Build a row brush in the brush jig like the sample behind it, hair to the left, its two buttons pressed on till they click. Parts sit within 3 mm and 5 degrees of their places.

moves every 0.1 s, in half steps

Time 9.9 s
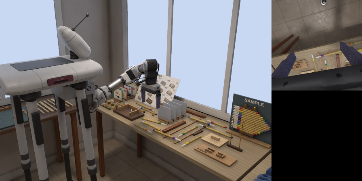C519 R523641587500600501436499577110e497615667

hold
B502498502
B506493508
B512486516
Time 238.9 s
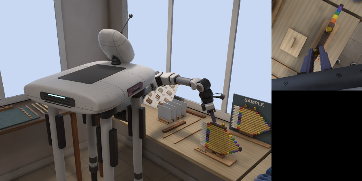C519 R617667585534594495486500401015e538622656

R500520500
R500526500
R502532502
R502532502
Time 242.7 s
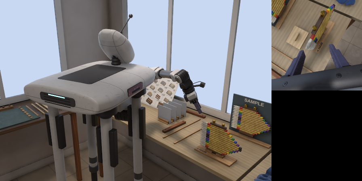C519 R595651588549587493486500401060e519618666

hold
hold
hold
hold
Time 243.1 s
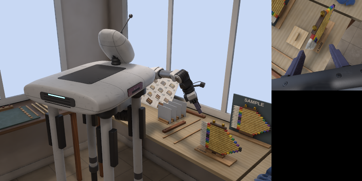C519 R595651588549587493486500401060e519618666

hold
hold
hold
hold
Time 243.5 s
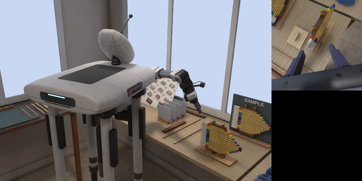C519 R595651588549587493486500401060e519618666

done
